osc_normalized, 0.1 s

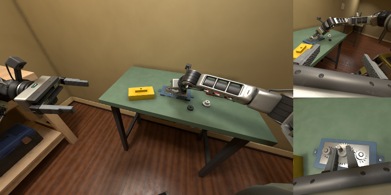R 581 -352 52, 69 -20 -70, -28 -96 0, 21. L 429 110 215, -21 -97 -15, -97 22 -5, 110. Camera 121 -24 424, 73 -21 -65, -28 -96 0

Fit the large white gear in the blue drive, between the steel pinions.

[0.000, 0.000, -0.016, 0.000, 0.000, 0.000, 1.00, 0.000, 0.000, 0.000, 0.000, 0.000, 0.000, -1.00]
